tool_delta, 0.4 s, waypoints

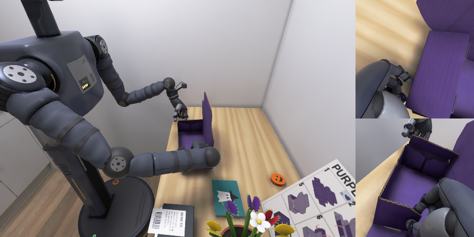R 40 617 568, -27 93 26, 10 -24 97, 0, tips 15 42 123, 17 53 124, 6 45 63, -10 43 55, -22 42 50. L -8 572 791, -10 68 -72, -65 -60 -47, 50, tips 15 -3 125, 14 -93 125, 6 -44 75, -10 -40 66, -21 -39 60. Base. Camera 660, -2 57 82, 100 4 0

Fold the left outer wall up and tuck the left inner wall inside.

R500495512501504501500t504523489i505476487m500500500r500500500l500500500 L516489502494517477487t500493500i501510501m500500497r500500497l500500498 B500500500
